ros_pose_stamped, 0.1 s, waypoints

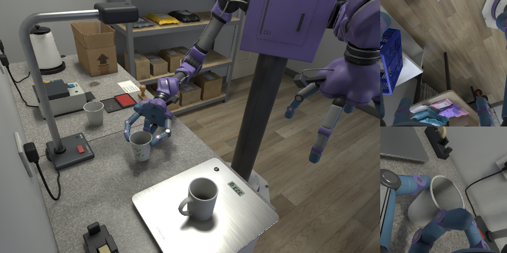R 742 -379 93, 97 6 -24, 6 -100 0, 63, tips 0 -40 179, 139 0 161, 0 43 180, 26 0 113. L 760 145 310, -10 14 -99, -42 -90 -8, 195, tips 0 110 179, 110 0 179, 0 -110 179, -110 0 179. Camera 1323 -65 642, -78 -20 -60, -30 95 8
right_pose: {position: {x: 0.7419, y: -0.3791, z: 0.0927}, orientation: {x: -0.788, y: -0.022, z: -0.615, w: 0.018}}
right_gripper: {position: 0.0628}
right_thumb: {thumb_x: 0.0000, thumb_y: -0.0397, thumb_z: 0.1788}
right_index: {index_x: 0.1390, index_y: 0.0000, index_z: 0.1611}
right_middle: {middle_x: -0.0002, middle_y: 0.0427, middle_z: 0.1803}
right_ring: {ring_x: 0.0258, ring_y: 0.0000, ring_z: 0.1132}
left_pose: {position: {x: 0.7604, y: 0.1449, z: 0.3103}, orientation: {x: -0.973, y: 0.214, z: 0.064, w: 0.056}}
left_gripper: {position: 0.1954}
left_thumb: {thumb_x: 0.0000, thumb_y: 0.1098, thumb_z: 0.1788}
left_index: {index_x: 0.1099, index_y: 0.0000, index_z: 0.1788}
left_middle: {middle_x: 0.0000, middle_y: -0.1098, middle_z: 0.1788}
left_ring: {ring_x: -0.1099, ring_y: 0.0000, ring_z: 0.1788}

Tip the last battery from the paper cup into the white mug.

right_pose: {position: {x: 0.7463, y: -0.3578, z: 0.1205}, orientation: {x: -0.790, y: -0.074, z: -0.607, w: 0.050}}
right_gripper: {position: 0.0484}
right_thumb: {thumb_x: 0.0000, thumb_y: -0.0303, thumb_z: 0.1752}
right_index: {index_x: 0.1394, index_y: 0.0000, index_z: 0.1609}
right_middle: {middle_x: 0.0000, middle_y: 0.0294, middle_z: 0.1760}
right_ring: {ring_x: 0.0257, ring_y: 0.0000, ring_z: 0.1132}
left_pose: {position: {x: 0.7601, y: 0.1449, z: 0.3106}, orientation: {x: -0.974, y: 0.212, z: 0.061, w: 0.058}}
